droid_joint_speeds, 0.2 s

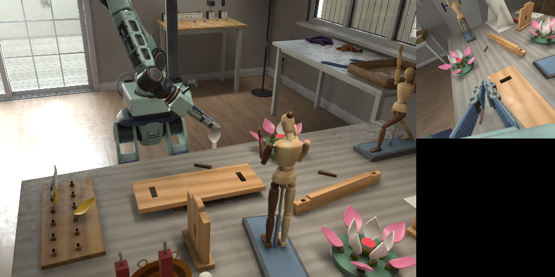R joints 51 32 45 120 43 43 -120, 475 116 217, 17 75 -65, 97 -24 -3, 5. Torso joints 374. Base. Camera 1578 -352 790, -82 33 -46, 37 93 2

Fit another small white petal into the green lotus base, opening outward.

[-0.44, 0.07, 0.18, 0.03, -0.14, -0.02, 0.06, 1.00, 0.000, 0.000, 0.000, 0.00]
